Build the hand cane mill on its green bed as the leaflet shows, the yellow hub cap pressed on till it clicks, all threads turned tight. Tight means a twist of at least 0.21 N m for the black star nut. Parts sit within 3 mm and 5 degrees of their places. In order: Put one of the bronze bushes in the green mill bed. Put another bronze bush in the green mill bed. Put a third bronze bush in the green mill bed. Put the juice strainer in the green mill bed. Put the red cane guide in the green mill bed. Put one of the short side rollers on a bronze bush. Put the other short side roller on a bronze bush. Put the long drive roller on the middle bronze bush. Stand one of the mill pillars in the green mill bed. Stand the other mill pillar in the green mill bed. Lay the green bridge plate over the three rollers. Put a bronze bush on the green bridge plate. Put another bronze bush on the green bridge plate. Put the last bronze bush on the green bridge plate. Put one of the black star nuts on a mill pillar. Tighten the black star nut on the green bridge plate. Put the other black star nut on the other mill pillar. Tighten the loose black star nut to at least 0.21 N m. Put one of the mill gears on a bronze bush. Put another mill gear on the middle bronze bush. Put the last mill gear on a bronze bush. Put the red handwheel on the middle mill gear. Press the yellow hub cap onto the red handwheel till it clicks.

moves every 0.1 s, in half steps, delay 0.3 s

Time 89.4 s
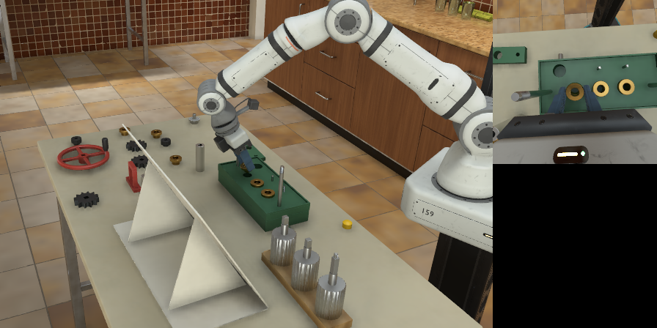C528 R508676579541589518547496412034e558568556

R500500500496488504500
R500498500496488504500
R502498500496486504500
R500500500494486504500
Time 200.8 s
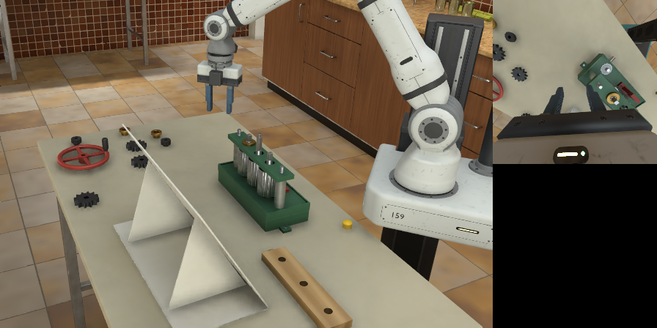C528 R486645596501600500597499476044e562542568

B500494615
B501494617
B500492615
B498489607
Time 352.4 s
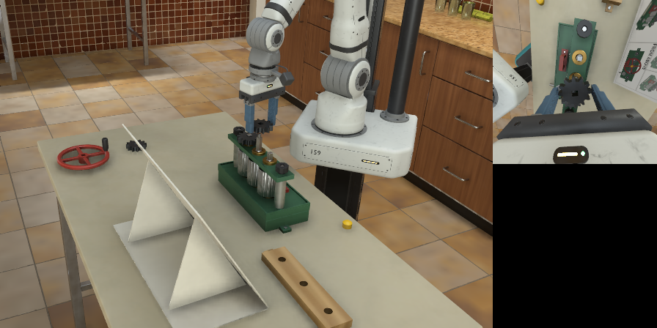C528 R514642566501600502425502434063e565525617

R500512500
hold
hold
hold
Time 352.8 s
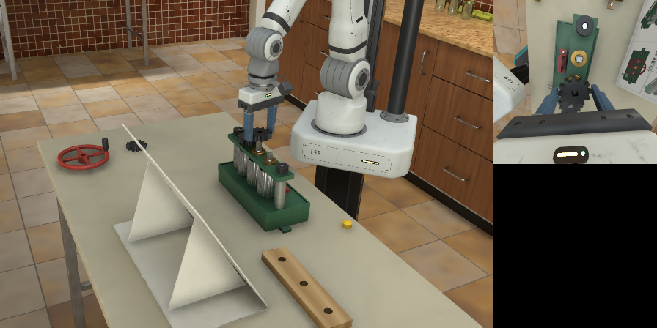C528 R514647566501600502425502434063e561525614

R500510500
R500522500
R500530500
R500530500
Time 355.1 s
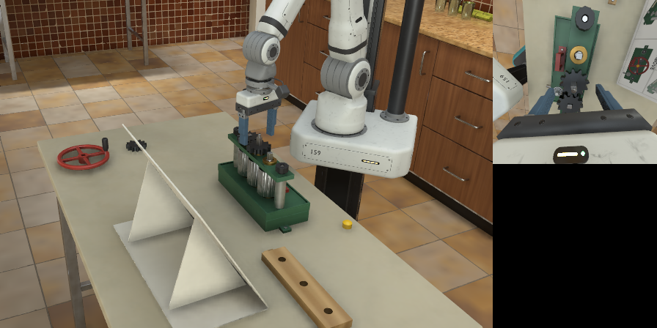C528 R511648568501600501425502434080e560526613

R413504569
R413512569500498500500
R414518567
R416528566501498503500
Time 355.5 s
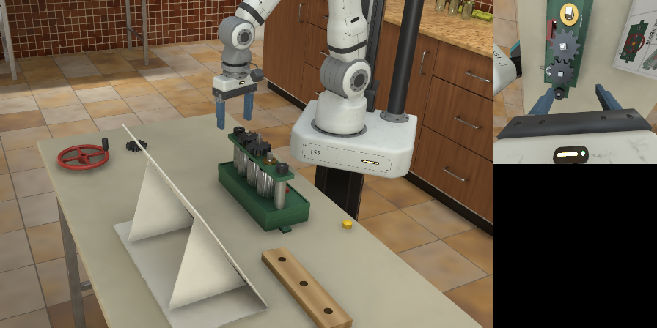C528 R495645581502600500426501433080e557526616

R419538565501496503500
R421546563
R421548563502498501500
R421548563502498501500
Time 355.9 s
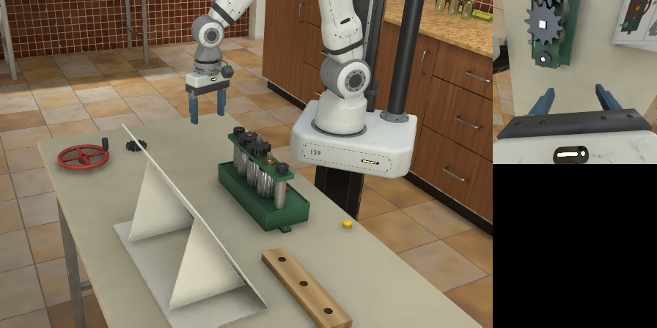C528 R478649595502600500427501432080e545529617

R420550563
R420550561501498503500
R422550561
R422548561500498500500
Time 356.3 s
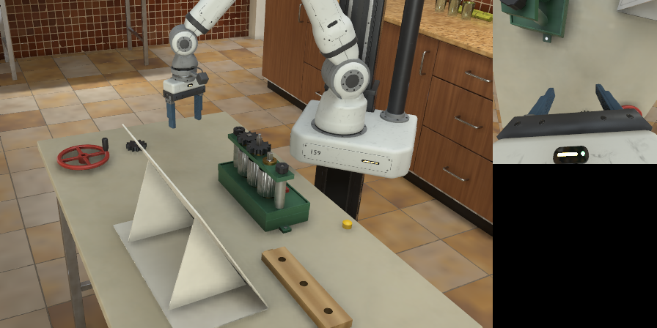C528 R461659608502600500428501431080e529535619

R421550563500498500500
R421550563
R422548561501496503500
R423548560
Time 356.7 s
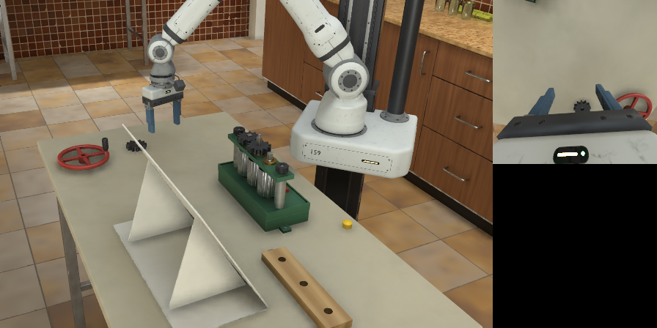C528 R444669621502600500429501430080e513545623

R428546555
R444536543
R464522528499498502500
R481510515
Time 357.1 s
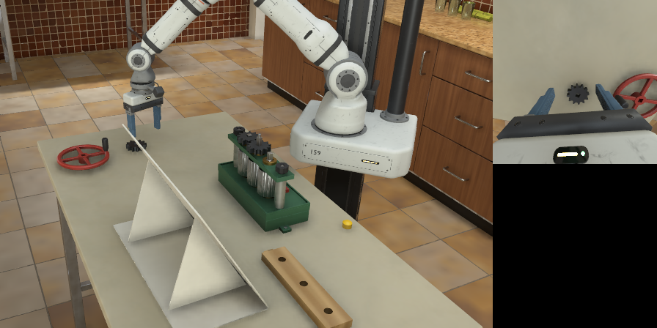C528 R428679634502600500430501428080e499558630

hold
hold
hold
hold
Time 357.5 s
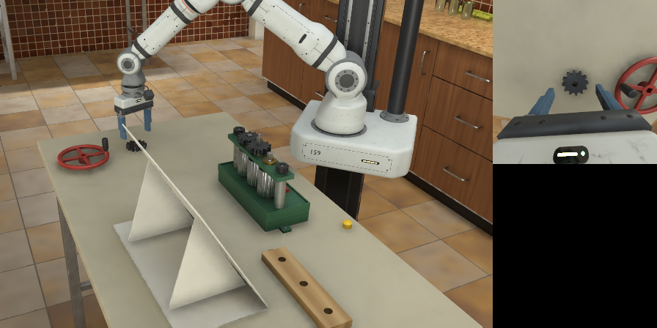C528 R421684640501600499431500428080e493566634

R500514500
R500528500
R500540500
R500542500
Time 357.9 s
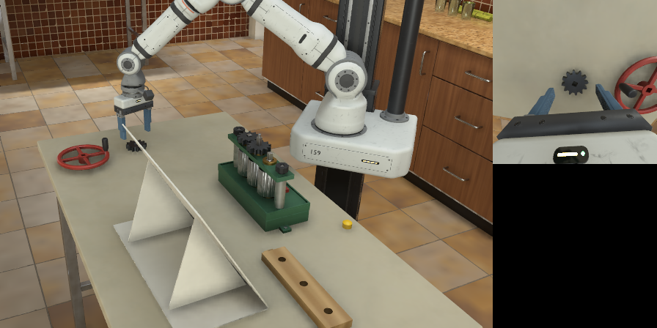C528 R421684640501600500431500428080e493566634

R503536499
R503526499
R500512500
hold
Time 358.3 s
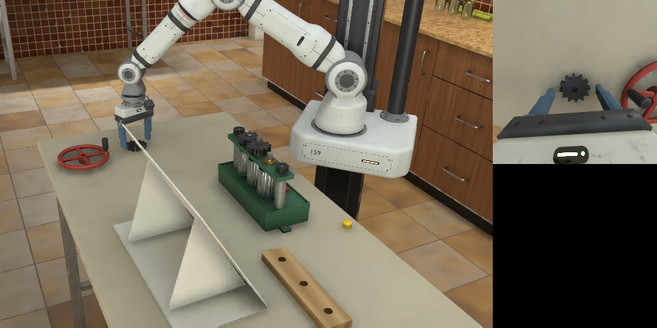C528 R421692640501600500431500428080e490570634

R500500500
hold
R500500500500500500460
R500500500500500500460
R500500500500500500460
R500500500500500500460
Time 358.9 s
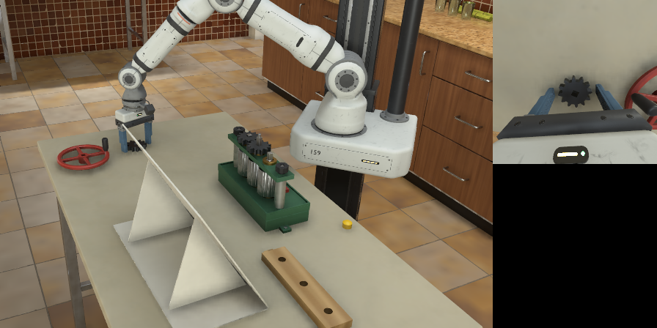C528 R421695640501600500431500428080e489572634

R500500500500500500460
R500500500500500500490
R500500500500500500490
R500500500500500500490
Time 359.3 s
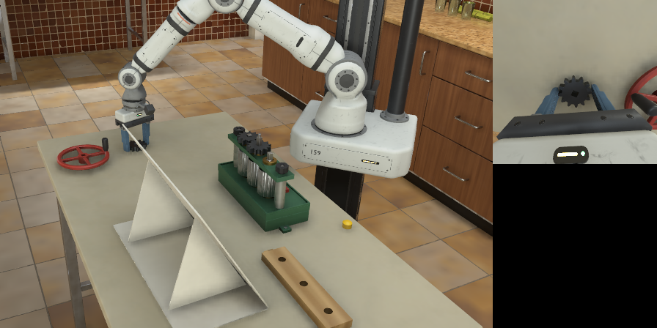C528 R421695640501600500431500428063e489572634

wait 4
R503480497
R511460491
R531442474
R552434455500498500500
R567434439500496500500
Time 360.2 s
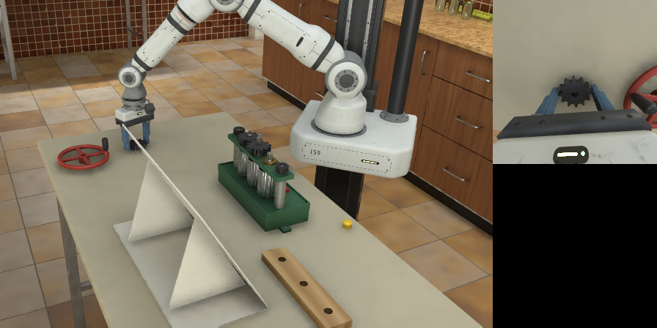C528 R422692639501600500431500428063e489571634

R575442434501496498500
R578448432501496498500
R576448432500496500500
R578446432498496499500
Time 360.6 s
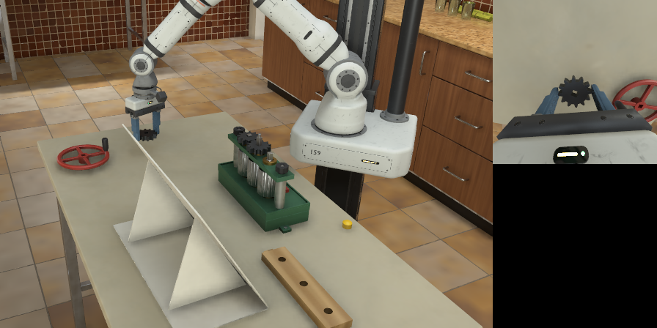C528 R433680629500600500432500427063e499558629

R580446433499496497500
R578448432501496498500
R578448432500496500500
R578448432500494500500
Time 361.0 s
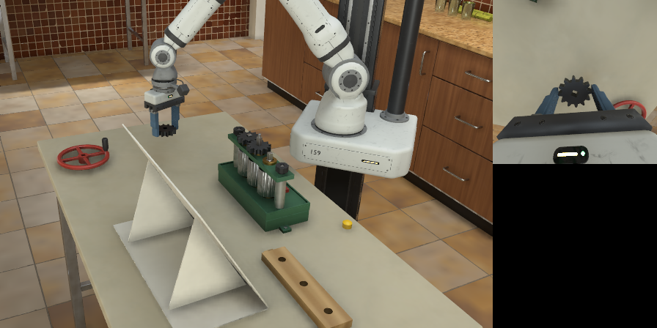C528 R450669615501600500434500425063e513545622

R578448432
R578448432499496497500
R578448432499496497500
R578450432498496499500
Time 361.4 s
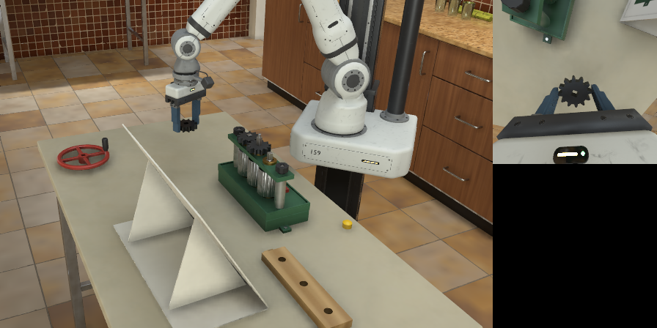C528 R466658601500600501437501422063e529535617

R578450430500496500500
R578452430500496500500
R579454428499496497500
R581462429499494497500
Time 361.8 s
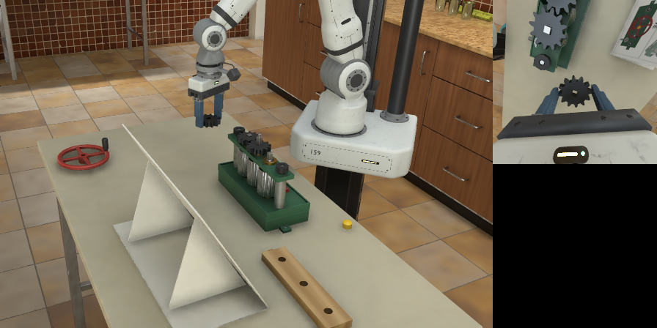C528 R483648586500600501439501421063e545529615

R583470428
R584484426500496500500
R584500426500496500500
R577518430498496499500
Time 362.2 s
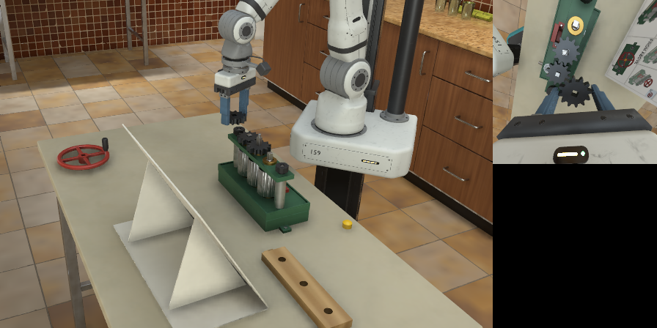C528 R500639572501600501442501419063e559526616

R565532439499496497500
R542542461
R520542483
R506526495
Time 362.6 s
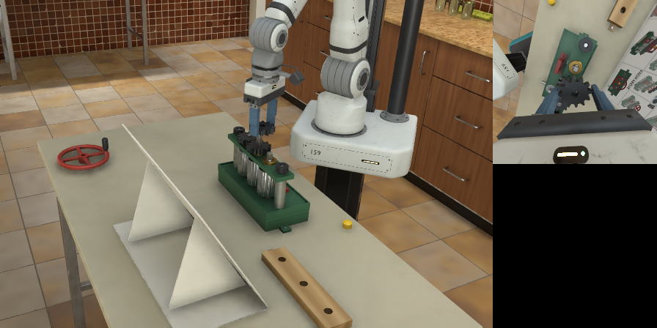C528 R518642555500600501444501417063e563525613

hold
hold
hold
R498508499
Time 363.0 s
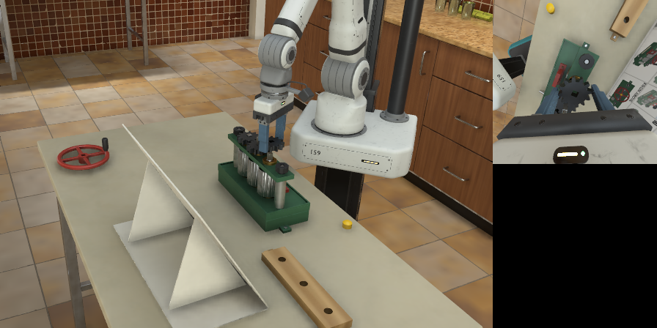C528 R520648553501600501445501417063e561526609

R498516499
R498518499
R500514500
R500510500
R500508500
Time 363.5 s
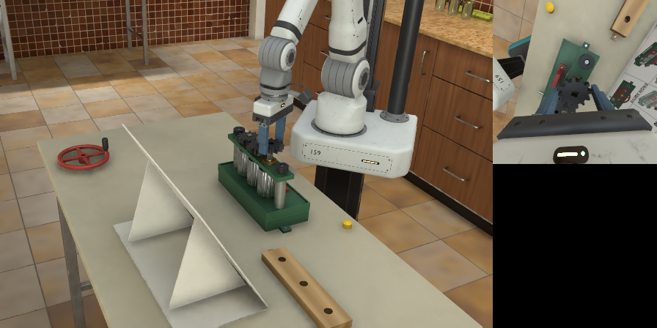C528 R520650553501600501445501417063e560527607

hold
hold
hold
R500506500
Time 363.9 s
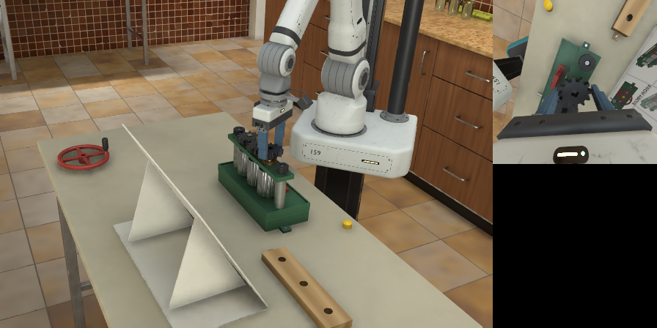C528 R520652553501600501445501417063e559527605

R500514500
R500518500
R500514500
hold
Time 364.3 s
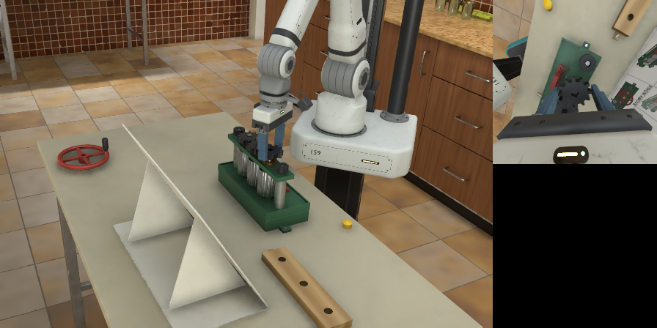C528 R520654553501600501445501417063e558528605

hold
hold
R500500500499500502510
R500500500500500500509
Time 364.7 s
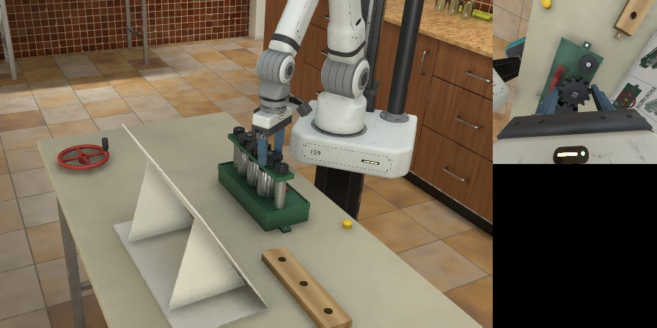C528 R520656553501600501445501417063e557528603

hold
R500500500500500500500
hold
hold
hold
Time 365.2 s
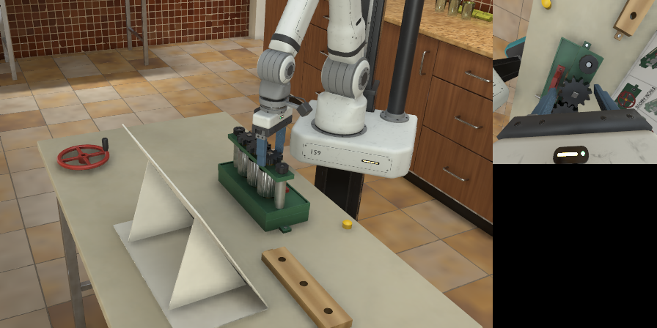C528 R520656553501600501445501417072e557528603

hold
R499482502
R499462502
R492436504
R483422507500498500500
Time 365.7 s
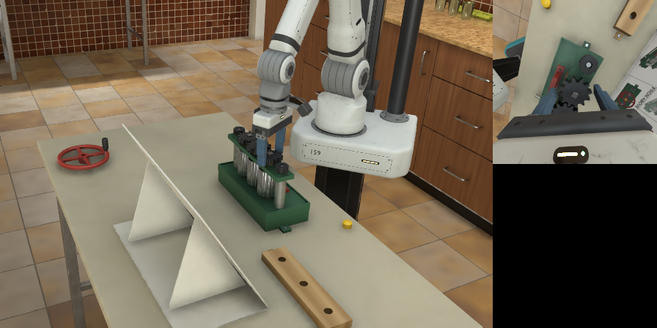C528 R520656553500600501445501417072e557528603

R456432520500496500500
R429456532500494500500
R410482541500494500500
R402500545500494500500
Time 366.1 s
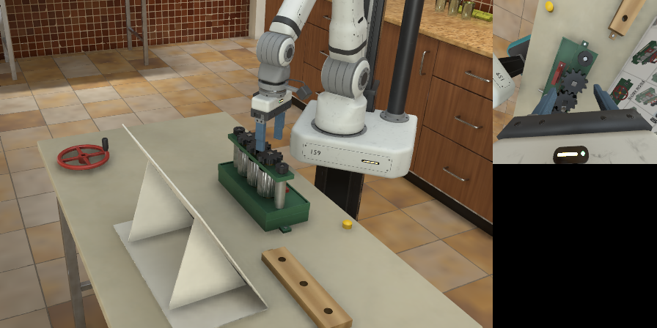C528 R518644554500600501445501416072e562526610

R400514544502494501500
R400524544502492501500
R402532545502492501500
R402532545500494500500
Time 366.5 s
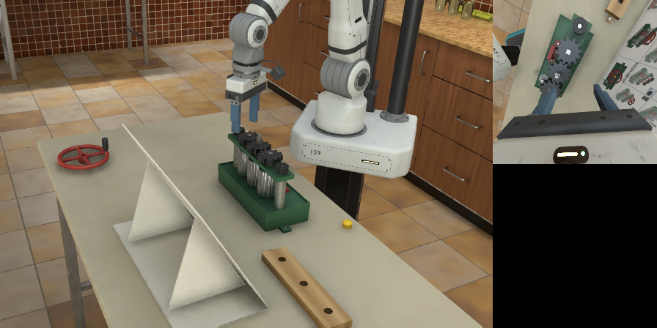C528 R499639563501600500449500414072e555527611

R402532545499494502500
R402534545501492503500
R404534545501492503500
R402534545502492501500
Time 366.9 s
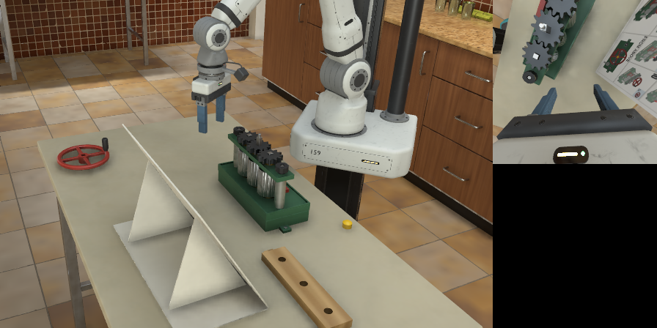C528 R481644571502600500453501412072e544530609

R402532545500494500500
R403532543499494502500
R405532543501494503500
R405534543501492503500
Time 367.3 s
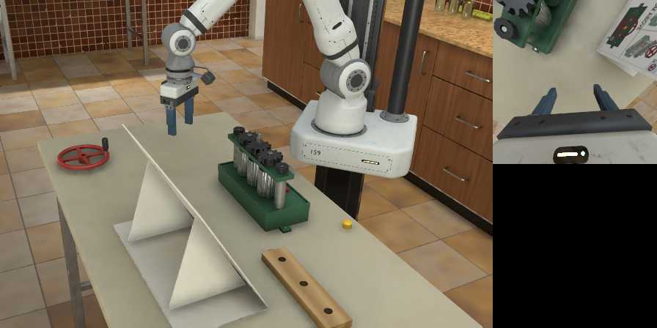C528 R460651580502600500458501409072e529537608

R403534543500492500500
R402532545500494500500
R402532545499494502500
R405532543501492503500
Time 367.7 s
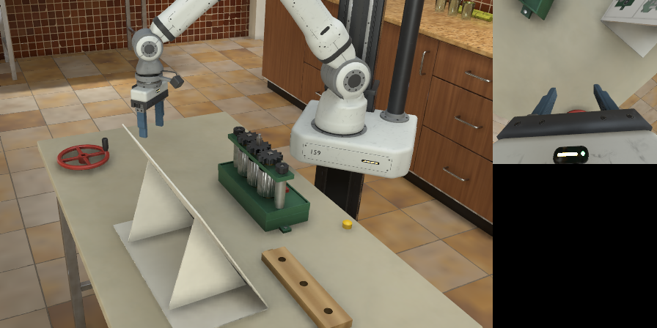C528 R440658590501600500463501407072e513546610

R405532543501492503500
R403532543500494500500
R402534545500494500500
R405536543499494502500
